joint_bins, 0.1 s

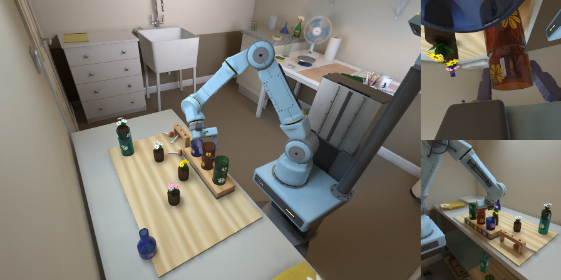R joints 67 34 31 111 5 76 25, 424 -194 143, 14 70 -70, -98 20 0, 57. Torso joints 443. Base. Camera 790 405 762, -44 -65 -62, -85 52 6

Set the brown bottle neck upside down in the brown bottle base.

128 128 128 128 128 128 128 244 128 128 128 128
